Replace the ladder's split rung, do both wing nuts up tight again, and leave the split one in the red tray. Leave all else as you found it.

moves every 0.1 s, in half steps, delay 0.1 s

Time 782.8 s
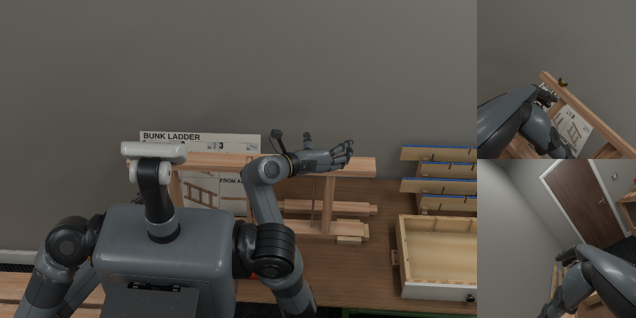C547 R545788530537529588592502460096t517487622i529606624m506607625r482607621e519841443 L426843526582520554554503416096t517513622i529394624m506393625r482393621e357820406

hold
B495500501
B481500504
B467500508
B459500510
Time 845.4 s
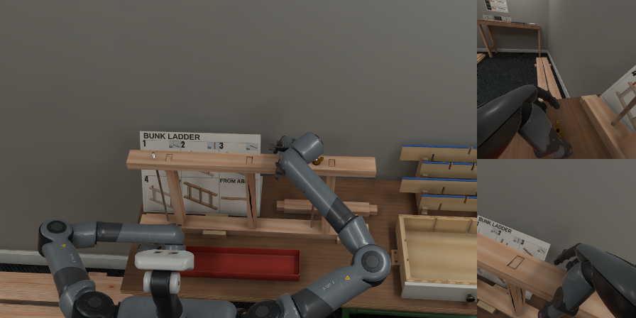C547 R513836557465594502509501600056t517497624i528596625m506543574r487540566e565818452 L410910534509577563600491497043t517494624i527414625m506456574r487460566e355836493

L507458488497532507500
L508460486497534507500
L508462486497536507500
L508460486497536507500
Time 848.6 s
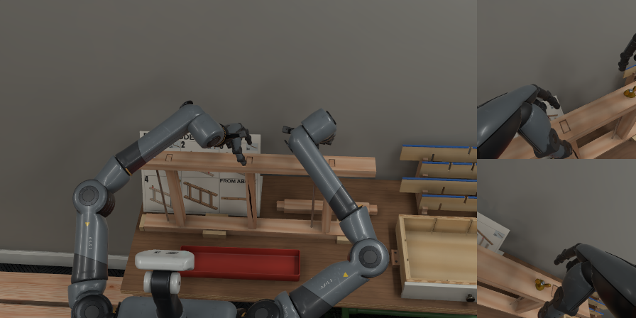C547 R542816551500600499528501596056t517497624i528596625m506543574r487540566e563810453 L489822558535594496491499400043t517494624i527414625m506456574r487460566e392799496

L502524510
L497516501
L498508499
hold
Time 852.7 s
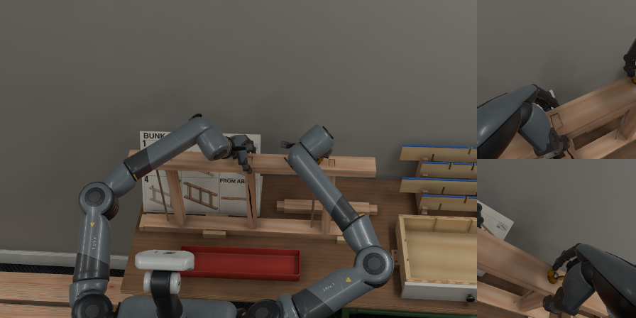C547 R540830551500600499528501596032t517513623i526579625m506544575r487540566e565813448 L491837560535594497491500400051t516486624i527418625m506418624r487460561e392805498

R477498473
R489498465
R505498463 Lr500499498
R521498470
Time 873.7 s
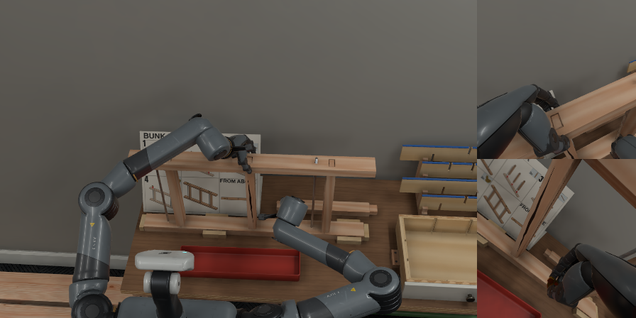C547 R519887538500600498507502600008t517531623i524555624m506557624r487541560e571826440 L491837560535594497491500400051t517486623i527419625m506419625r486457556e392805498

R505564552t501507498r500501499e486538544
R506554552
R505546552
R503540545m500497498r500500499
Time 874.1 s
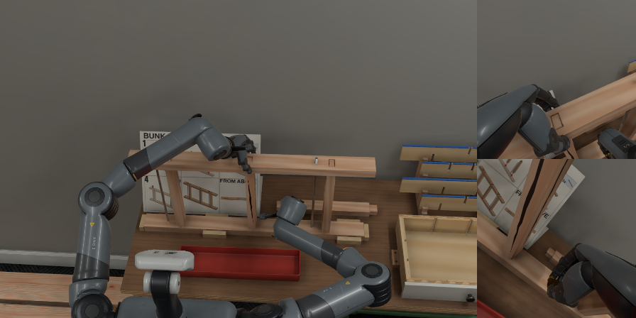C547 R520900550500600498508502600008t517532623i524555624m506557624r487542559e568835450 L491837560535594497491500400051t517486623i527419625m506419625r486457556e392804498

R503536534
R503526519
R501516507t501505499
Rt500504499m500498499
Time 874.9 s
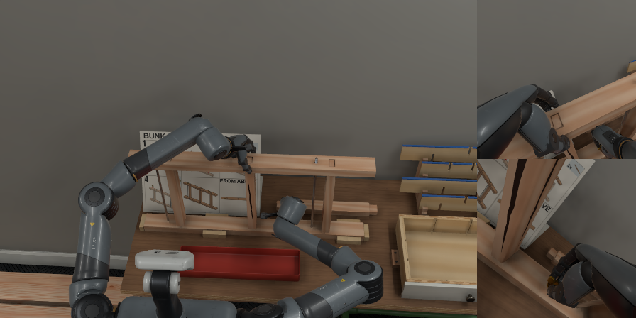C547 R520908556500600499508501600008t517531623i524555624m506557624r487542560e565841455 L491837560535594497491500400051t517486623i527419625m506419625r486457556e392804498

R500502500
R501506503
R500512504
R500516504
R500516504
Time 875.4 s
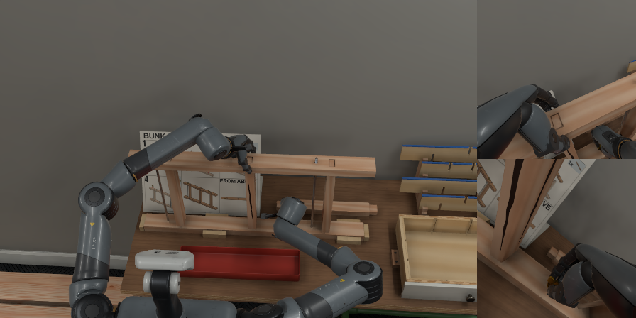C547 R520910557500600499508501600008t517531623i524555624m506557624r487542560e564842456 L491837560535594497491500400051t517486623i527419625m506419625r486457556e392804498

R501512503
R500506500
R500504500
hold
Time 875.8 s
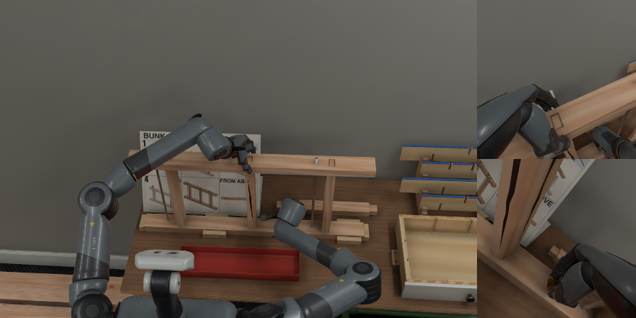C547 R521912557500600499508501600008t517531623i524555624m506557624r487542560e564844456 L491837560535594497491500400051t517486623i527419625m506419625r486457556e392804498

hold
Lt502467492i499517497m500516496
hold
Rt500503499i500498499
Rt500501500i500499500m500499500 L500496500
Rt500499500i500501500m500501500 L500490500
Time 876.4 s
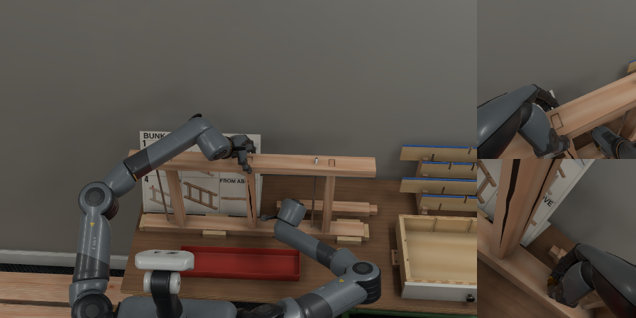C547 R521912557500600499508501600008t517531623i524555624m506557624r487542560e564844456 L491837560534594497491500400051t516486623i527419624m506419625r486457556e392804498

Rt500499500i500502500m500502500 L500480500
Rt500498500i500502500m500502500 L501468498
R499494497t500498500i500503500m500503500 L499462497
R499488497t500495500i501507500m500507500r500500501 L499458497
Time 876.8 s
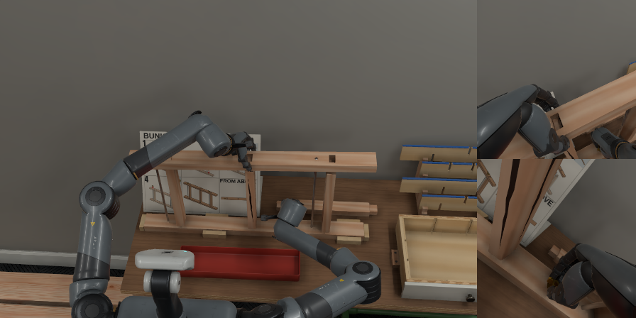C547 R521912557500600499508501600012t517529623i524557625m506559624r487542560e564844456 L491833561534594497491500400051t516486623i527419624m506419625r486457556e393803498

R500476500t500490500i501515500m500512500r500499504 L499456497
R500464500t500485500i502517500m500516500r500499504 L499458497
R498456495501500503500t500483500i502520500m500518500r500499504 L499458497
R496452488501500507500t500482500i502519500m500518500r500499503 L500452496
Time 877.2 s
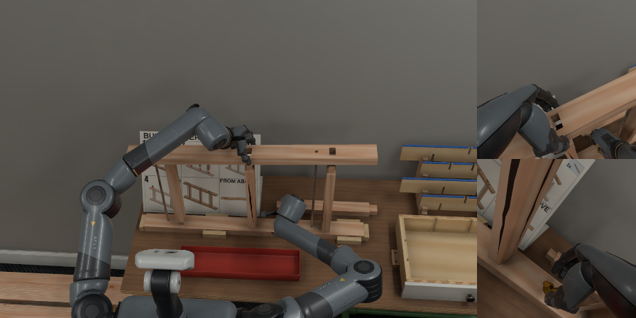C547 R520907557499600499508501600040t517517624i526573625m506574624r487541564e564842456 L490827561534594497492499400051t516486623i527419624m506419625r486457556e394801497

R497452477502500516500t500488500m500513500e516466476 L500448496
R496452468501500524500t500495500 L502448494
R494452463503502529500 L503444497t505466492i499517498
R492450458504502532500i500501500 L502432496
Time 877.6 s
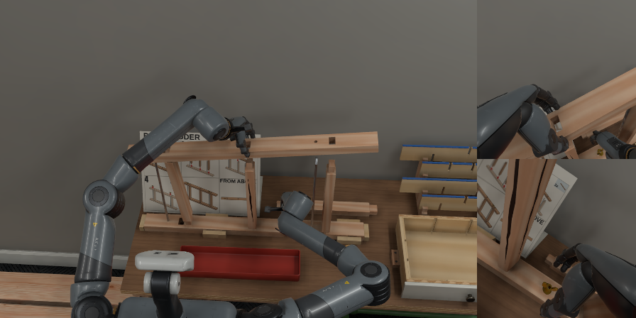C547 R519897552486599500508501600069t517503624i527589625m506589624r487540566e568835450 L491817561535594496492499400047t514484623i526422624m506419625r486457556e397799495

R491452455501500533500 L499452493t503478492i499514498m500516496
R490454461501500533500 L501458498t501490497i499511498m500511498e517478490
R501514513499500491500 L500512504t497517508i500496503m500497504r500503511e495504502
R506532528 L499530502t497516509i500497503m500497505
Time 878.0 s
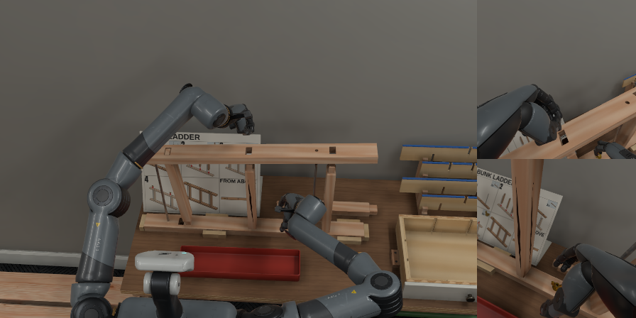C547 R517887544466594503509500600069t517504624i527589625m506589624r487540566e571828438 L491805560535594497491500400000t519451615i525440622m506442620r486457556e402794493

Lt498512507i500499502m500499504
Lt499500502i500504500m500504501
Lt500495500i499506500m500506500
Lt500493500i500505500m500506500
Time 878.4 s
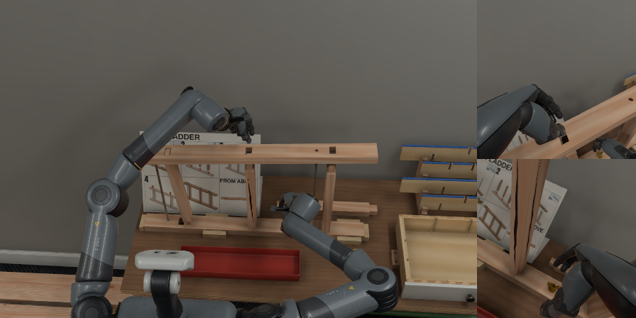C547 R517891548475597501508501600069t517504624i527589625m506589624r487540566e570831443 L491809560535594497491500400008t517464624i525439625m506440625r487460567e400796494

Lt500494500i499505500m500506500
Li499506500m500506500
R500500500 Li499506500
Lt502487495i499507497m500506496r500500498
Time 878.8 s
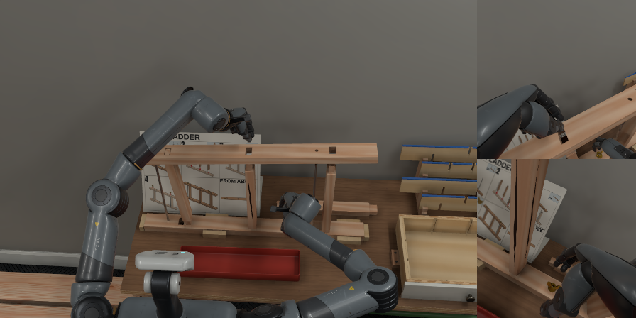C547 R517891548475597501508501600069t517504624i527589625m506589624r487540566e570831443 L491810561535594497491500400000t516458624i524445625m506447625r487460567e400796494

Lt501490496i500505497m500505497r500500497
Lt502485494i499507496m500507496r500500497
Lt505470484i499517493m500515492r500500497
Li499516493m500514492
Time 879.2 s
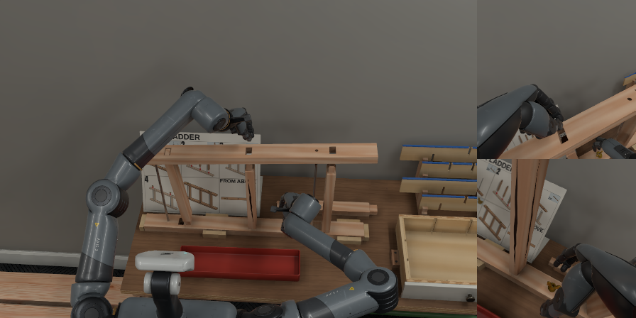C547 R518891548475597501508501600069t517504624i527589625m506589624r487540566e570831443 L491809560535594497491500400000t516456623i524447624m506449624r487460564e400796494

R495496491500500504500 Lt503485493i500505498m500502498r500500499
R489494480501500509500 Lt500518502i502479502m500476503r500500502
R481490462502500516500 Lt498541503i503466502m500458502r500500504
R472486447504500521500 Lt498548502i503463500
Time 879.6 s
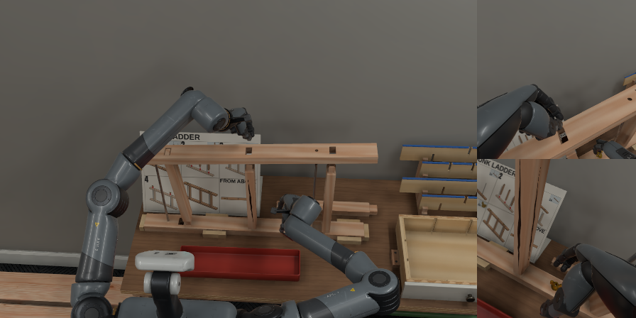C547 R516890545470595502508501600069t517504624i527589625m506589624r487540566e571830441 L491809560535594497491500400006t517460623i525437626m506438625r487460564e400796494

R463484439503502525500 Lt501533499i502476498
R455480442501500529500 Li501488498m500490499
R444478457502500527500
R434478477503500525500 Lm500496499
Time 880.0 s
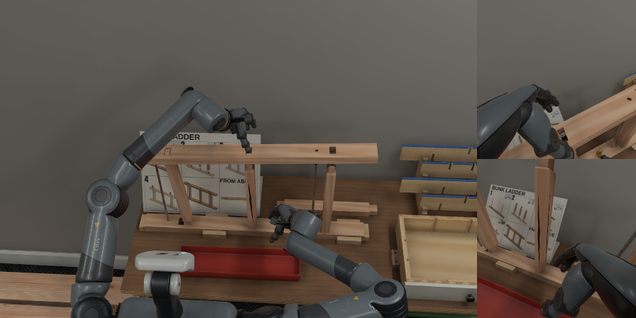C547 R507886533453588504509500600069t517504624i527589625m506589624r487540566e573825431 L491809560535594497491500400078t517501624i528405625m506407625r487460566e400796494

R425476493502500522500
R420476504500500520500
R416474509501498518500
R416474509501498518500e492538544
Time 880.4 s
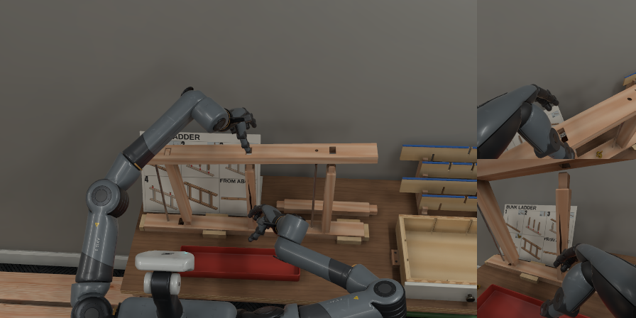C547 R490881531439579505509500600069t517504624i527589625m506589624r487540566e573828433 L491809560535594497491500400081t517502624i528404625m506404625r487460566e400796494

R416472509502500520500e492540544
R416474509502500520500e486546548 L500502500
R418476514501500518500e484550550 L498508499499500497500
R422478520502500516500e474554557 L498516499
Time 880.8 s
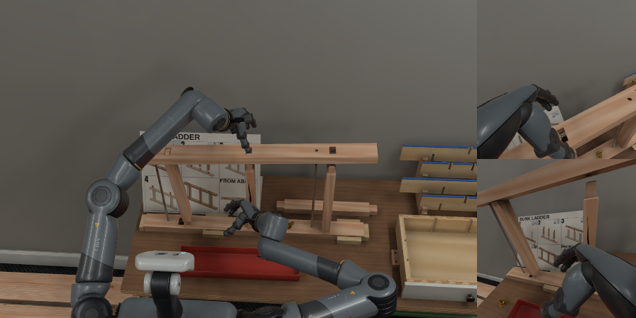C547 R471875533429570506509501600069t517504624i527589625m506589624r487540566e571837443 L491810560535594497491500400081t517502624i528404625m506404624r487460566e400796494

R431484536504502512500e469552559 L496520500500498496500
R440492551502502510500 L496524498500498496500
R448496563501500507500 L496524498498500495500
R454500570500500504500 L496520498
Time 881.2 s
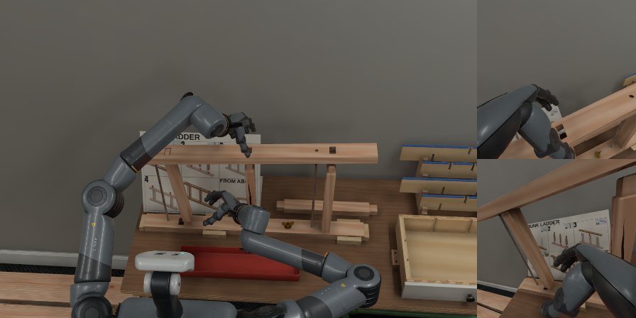C547 R456871542423563507509500600069t517504624i527589625m506589624r487540566e563848456 L490815560538593497492500400081t517502624i528404625m506404624r487460566e397798495

R461502568500500504500 L498514499499500497500
R465500563 L498510499
R473498556
R478500547e466496536
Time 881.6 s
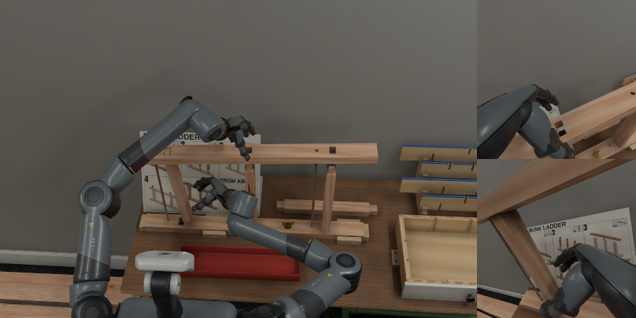C547 R447871557421561506509501600069t517504624i527589625m506589624r487540566e553852469 L490818560539592496492499400081t517502624i528404625m506404624r487460566e394800496

R485502535
R491500522
R495500511
hold
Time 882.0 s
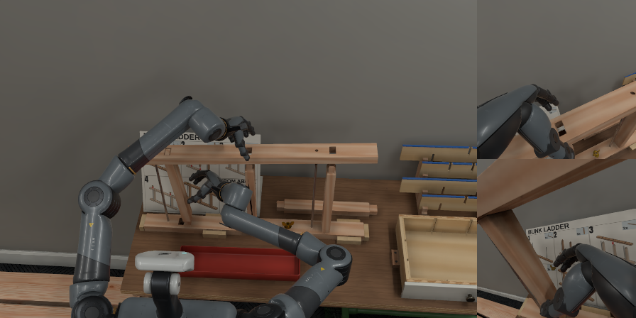C547 R444871563421561507509501600069t517504624i527589625m506589624r487540566e547851475 L490817560539592496492499400081t517502624i528404625m506404624r487460566e394800496

hold
R494502500t500502500i500497500m500498500 L500504500t500498500i500502500m500502500
R489508500t500503500i500498500 L500510500t500495500i500504500m500505500
R482516501t501514500i499493500m500493500r500500498 L500520500i500504500m500505500
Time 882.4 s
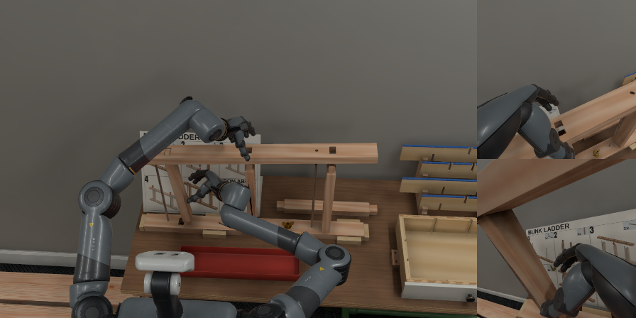C547 R443872563421561507509500600067t517504624i527588625m506589624r487540566e546852475 L490818560539592496492499400079t517501624i528405625m506405624r487460566e394800496

R474522505t500503500i500498500m500497500r500500501 L500528500t500496500i500504500m500504500
R470524505t500510500i500494500m500494500r500500499 L502530501t500493500i500504500m500504500
R471522503t500496500i500501500m500501500r500500501 L502530501t500499500i500501500m500501500
R480516502 L501522498i500501500
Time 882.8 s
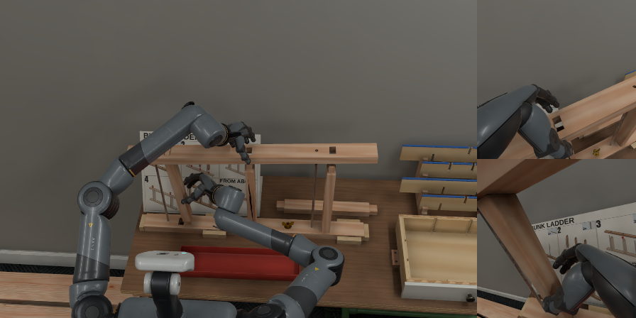C547 R438877564421561507509501600053t517513624i527583625m506583624r487540566e542856477 L490824560539592496492499400067t517494624i527410625m506411624r487460566e393802497

R487510501 L501514498
R494506500
R498502499 L501502498
hold
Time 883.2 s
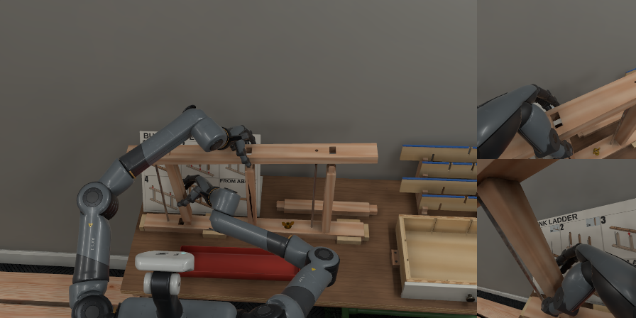C547 R435879565421561507509500600060t517509624i527585625m506585624r487540566e540858478 L490827560539592496492499400069t517496624i527411625m506410624r487460566e392803497

hold
Rt500502500i500497500m500497500 Lt500498500i500502500m500503500
Rt500508500i499491500m500492501 Lt500496500i500505500m500505500
Rt500511500i499488500m500488500 Lt500496500m500505500
Rt500503500i500499500m500499500 Lt500496500i500499500m500499500
